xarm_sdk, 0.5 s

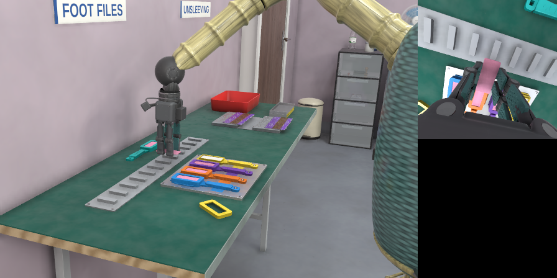R 797 -109 81, 1 1 -100, 11 -99 -1, 30. Camera 108 985 503, 43 -85 -29, -89 -46 3
arm.set_servo_cartesian([796.7, -108.6, 81.0, -179.4, -0.8, 6.4])
arm.set_gripper_position(229)

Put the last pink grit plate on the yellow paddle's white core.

arm.set_servo_cartesian([752.4, -216.5, 79.0, -179.6, -0.5, 6.4])
arm.set_gripper_position(202)
